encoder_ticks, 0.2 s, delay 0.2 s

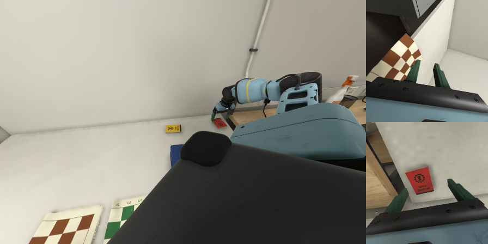R joints 62 101 -75 76 103 -54 14, 282 -764 933, 16 -12 -98, 64 77 1, 100. L joints 75 50 -96 144 -4 -96 3, 411 185 981, 87 3 -50, 50 -1 87, 34. Torso joints 486. Base. Head -55 38. Camera 104 -71 1421, 45 -64 -62, -82 -57 0
2751,3198,1195,2917,3215,1436,2212,100,2907,2616,958,3685,2004,961,2082,34,486,0,0,2048,1422,2481

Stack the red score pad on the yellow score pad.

2747,3178,1184,2864,3238,1438,2173,100,2907,2616,958,3685,2004,960,2082,34,486,0,0,2048,1423,2481
